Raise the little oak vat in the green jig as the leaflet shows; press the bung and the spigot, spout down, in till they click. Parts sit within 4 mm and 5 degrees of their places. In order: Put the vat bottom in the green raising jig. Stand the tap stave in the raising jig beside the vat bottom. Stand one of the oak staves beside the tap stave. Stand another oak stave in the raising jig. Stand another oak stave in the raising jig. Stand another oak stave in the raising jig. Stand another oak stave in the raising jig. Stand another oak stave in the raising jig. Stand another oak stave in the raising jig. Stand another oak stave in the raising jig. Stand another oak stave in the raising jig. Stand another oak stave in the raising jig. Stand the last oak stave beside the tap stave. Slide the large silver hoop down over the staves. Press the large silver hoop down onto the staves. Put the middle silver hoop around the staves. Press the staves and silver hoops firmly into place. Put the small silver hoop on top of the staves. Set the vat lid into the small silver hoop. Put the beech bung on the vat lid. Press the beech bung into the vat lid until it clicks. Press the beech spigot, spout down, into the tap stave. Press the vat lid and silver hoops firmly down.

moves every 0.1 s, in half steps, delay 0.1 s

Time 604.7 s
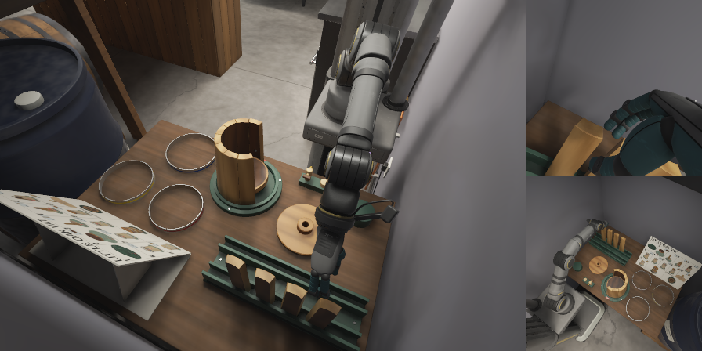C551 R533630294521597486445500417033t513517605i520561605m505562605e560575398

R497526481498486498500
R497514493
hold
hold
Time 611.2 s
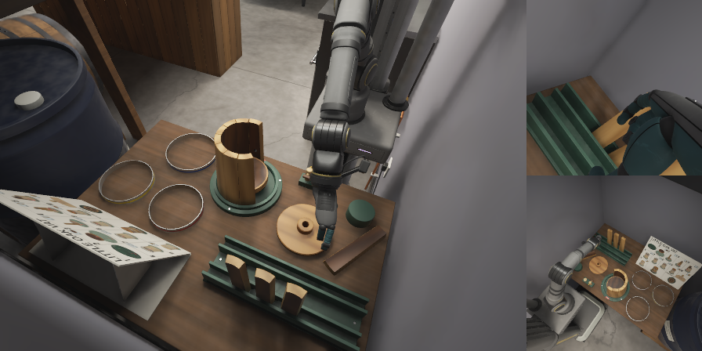C551 R540643325506600495491495401038t513505595i513574596m505537562e550559421

R598566522501438506500
R605570541501446504500
R606572549503450505500
R607572554503452505500
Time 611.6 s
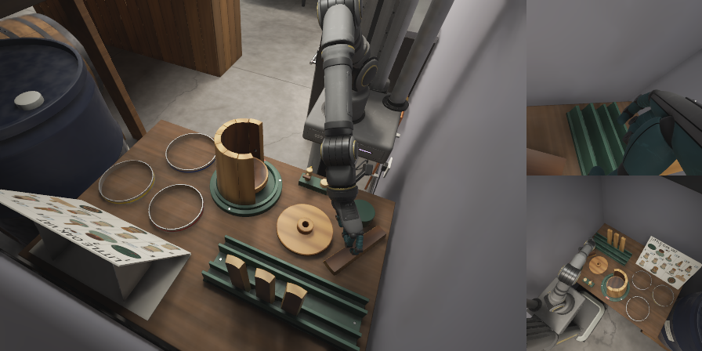C551 R555653329504600497521496402038t513505595i513574596m505537562e545562420

R603572555503454507500
R595572552503458505500
R584572548501462504500
R566572541502474502500
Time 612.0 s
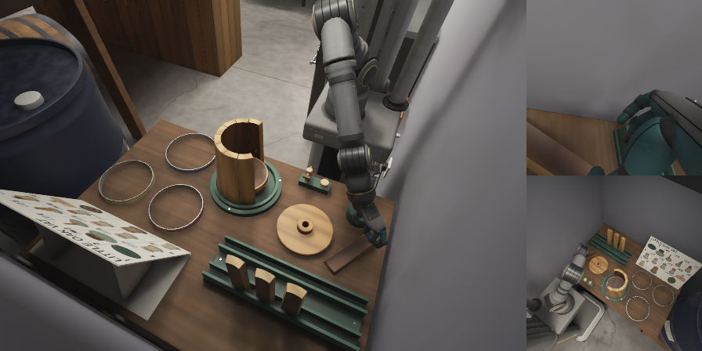C551 R571665338501600500545499411038t513505595i513574596m505537562e542565417

R549570534
R536566528
R526558524
R516540517
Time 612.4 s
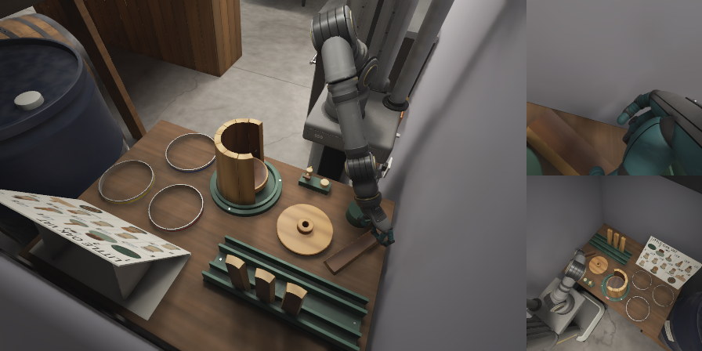C551 R580677343500600500553500415038t513505595i513574596m505537562e542570411

hold
hold
hold
hold
R498514500
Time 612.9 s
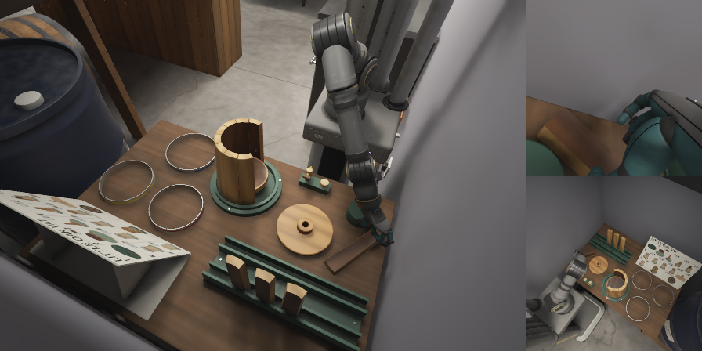C551 R582681345500600500553500415038t513505595i513574596m505537562e542573409

R498526500
R496538499
R496540497
R496542497500498500500
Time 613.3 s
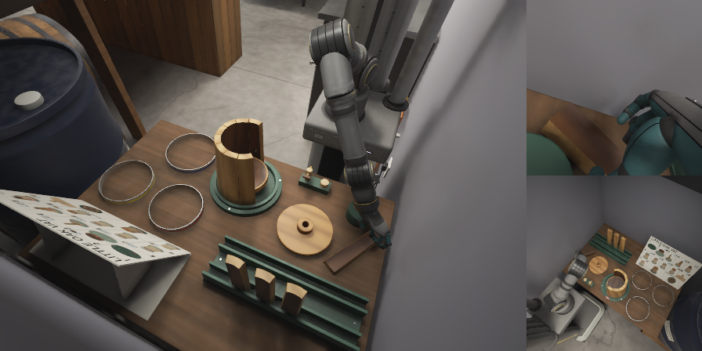C551 R581686345500600500553500415038t513505595i513574596m505537562e540576406

R498540500
R504530501
R512520500
R518510501500502500500
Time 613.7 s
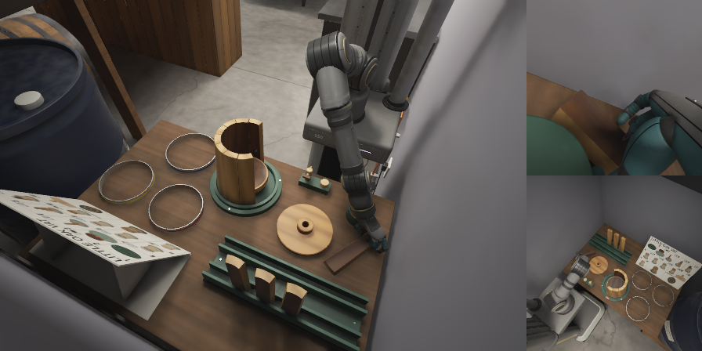C551 R581691345500600500554500416038t513505595i513574596m505537562e539580404

R522504501500504500500
R524500502500506500500
R524500502500508500500
R524502502500512500500
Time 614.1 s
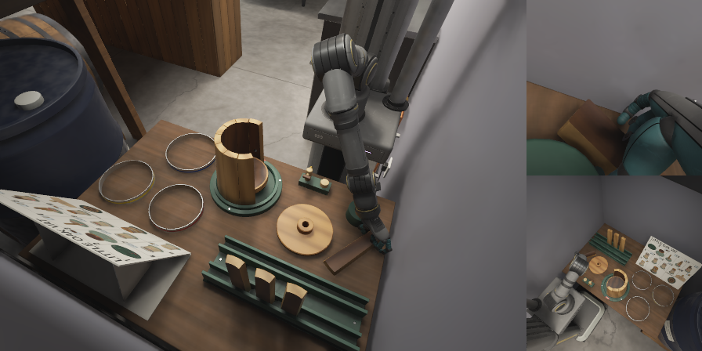C551 R585692345500600500552500414038t513505595i512574596m505537562e542580401

R522502501500512500500i500500501
R518504503
R512506504500506500500
Rt502499501
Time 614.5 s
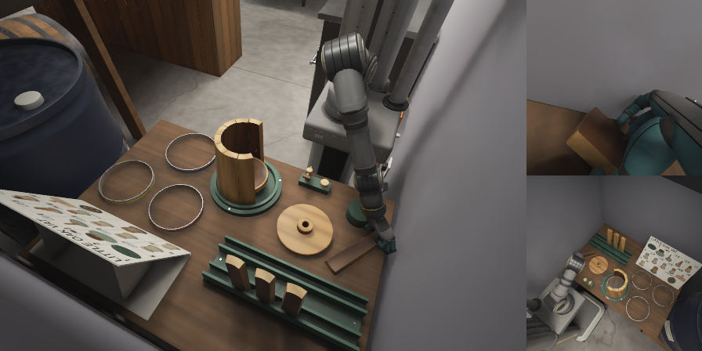C551 R588692345500600500547500412037t511505595i512573596m505537562e547579400

Rt502500500i501498497
Rt502500500i501496496
Rt502500500i501496496
Ri500496498
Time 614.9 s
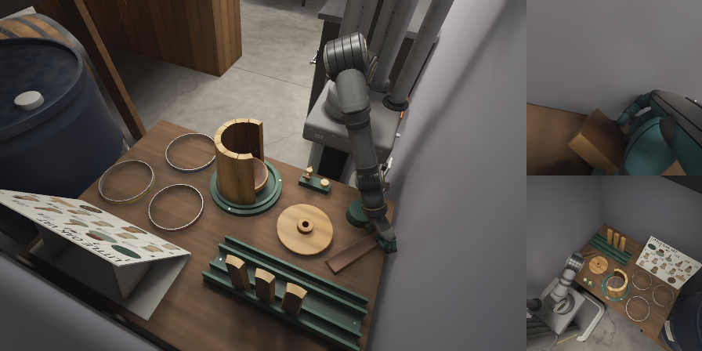C551 R589692345500600500546500411035t511506595i513570593m505537562e548579399

R500506502i500496499
Ri500495500
Ri501495500
Ri501495500
Ri501495500
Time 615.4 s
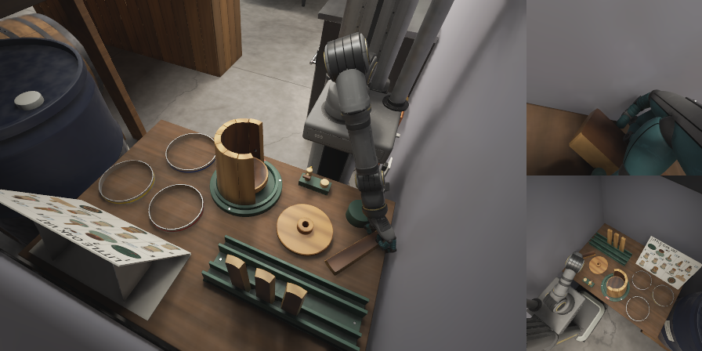C551 R589692345500600500546500411033t511505594i513564591m505537562e549579399

Ri500495500
Ri500495500
Ri500495500
Ri501495500
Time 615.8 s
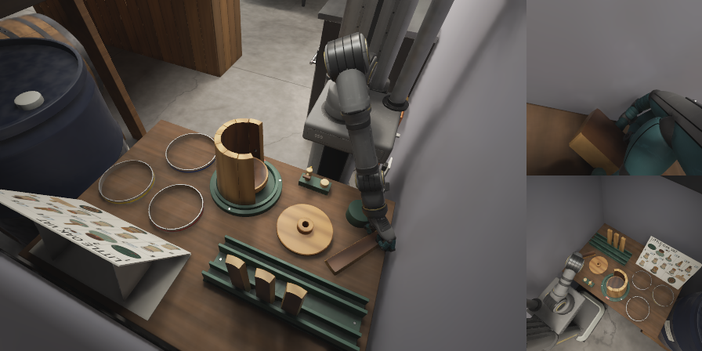C551 R589692345500600500546500411030t511505594i514558591m505537562e549579399

Ri501495500
Rt502505500i501496498
Rt502512500i501492496m500500497
Rt503517498i502488493
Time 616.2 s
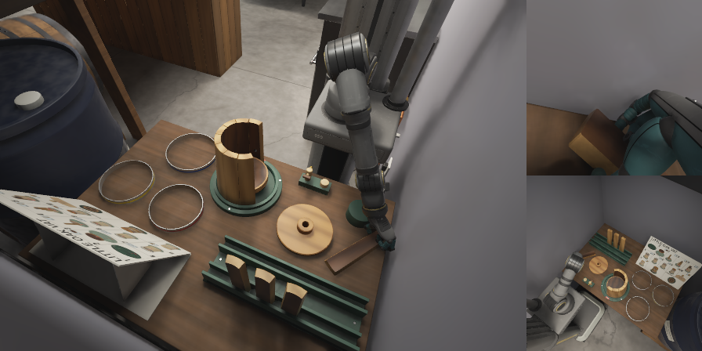C551 R589692345500600500546500411028t511506594i515556592m505537562e549579399

Ri502488494
R500502500m500500497
R498484500498500502500
R496462499497500506500m500500497
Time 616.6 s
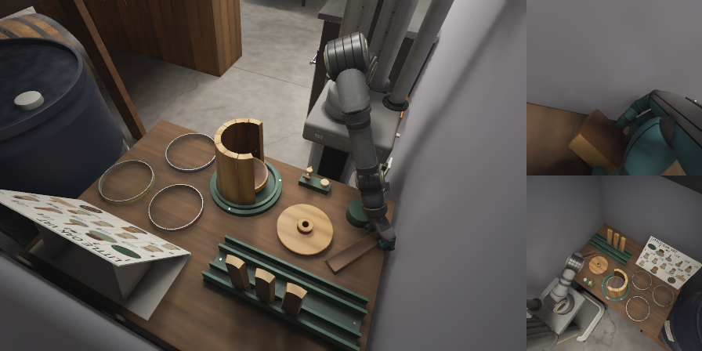C551 R589692345500600500546500411027t511507595i514556592m505537558e549579399

R492440497494500509500
R489430494494500509500t500515497m500500498
R483428493494500509500
R479428491494500509500m500500498
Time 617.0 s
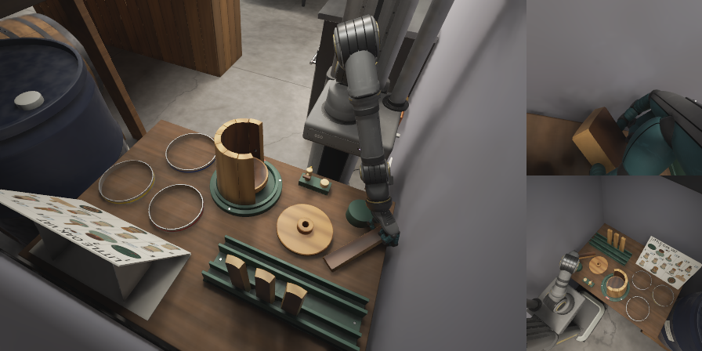C551 R588683344495600497546500411026t513508595i514556592m505537555e552572403

R475430490494500511500
R476436488494500511500
R481454491m500501499
hold
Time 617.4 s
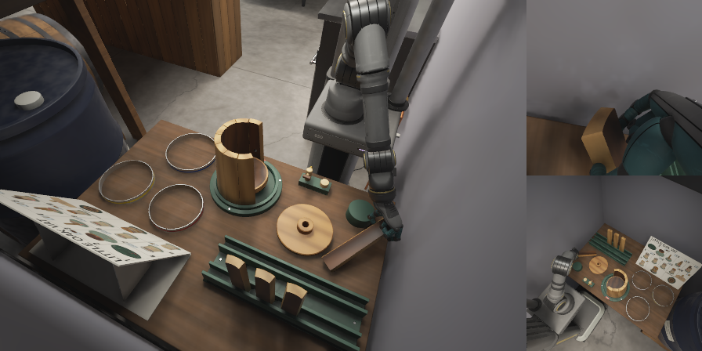C551 R584672342489599494546500411026t513509595i514556592m505537554e557563410

hold
hold
R498498500t499513497i503487493
hold
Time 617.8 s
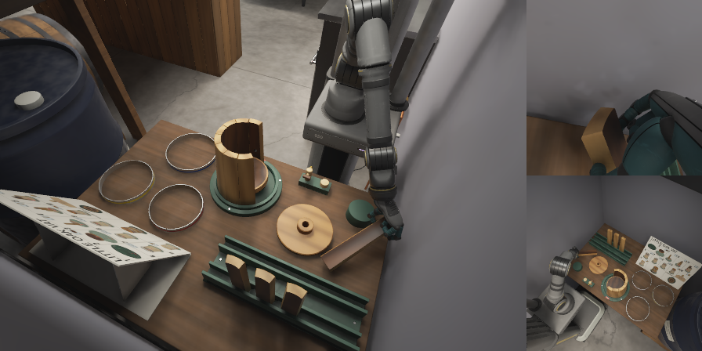C551 R583670342488599494546500411026t513509595i514556592m505538553e558561412

hold
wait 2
R496500499
hold
hold
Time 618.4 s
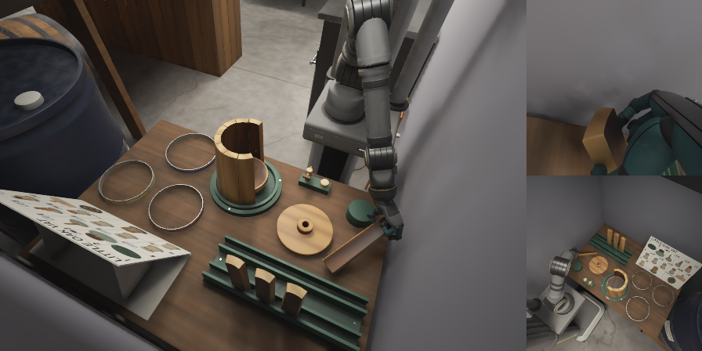C551 R583670342488599494546500411026t512509595i516556592m505538553e558561412

R498498500
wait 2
R487478494499500504500
R476460488497500508500
R464446482494500511500
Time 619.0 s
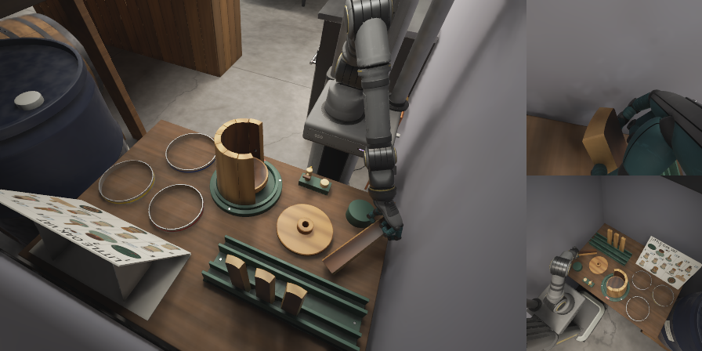C551 R582670342488599494546500411026t512509595i516556592m505538553e558561412

R458444481494500511500
R453446478494500511500
R449450476494500511500
R447454475494500511500
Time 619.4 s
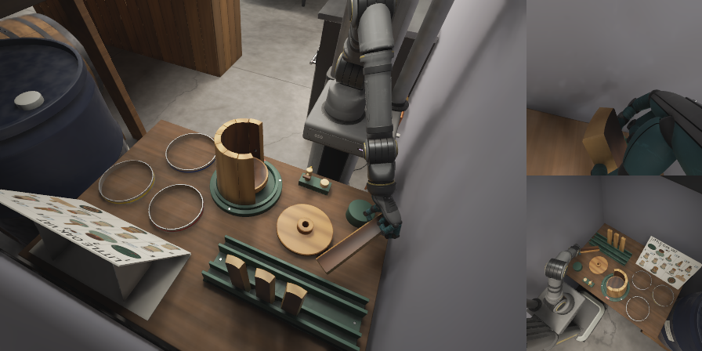C551 R576661338482598491546500411026t512509595i516556592m505538553e560557418

R446458473494500511500
R444462473494500511500
R442466470494500511500
R438472470494500511500
